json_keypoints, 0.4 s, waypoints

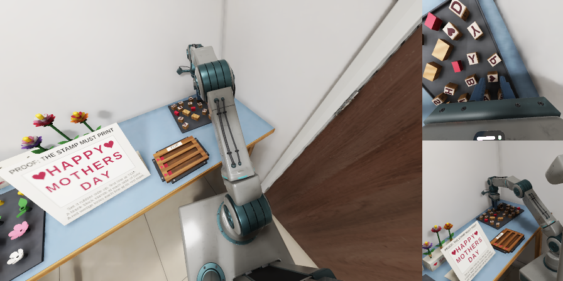R 699 -3 45, 0 1 -100, 99 -15 -1, 32. Camera -4 129 530, 59 -18 -79, -28 -96 0
{"arm": {"points": [699.5, -4.7, 165.3, 673.4, 0.9, 45.4, 724.8, -7.0, 45.1]}}

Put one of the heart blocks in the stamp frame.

{"arm": {"points": [700.6, -4.0, 148.4, 674.7, 1.5, 28.5, 726.0, -6.4, 28.3]}}
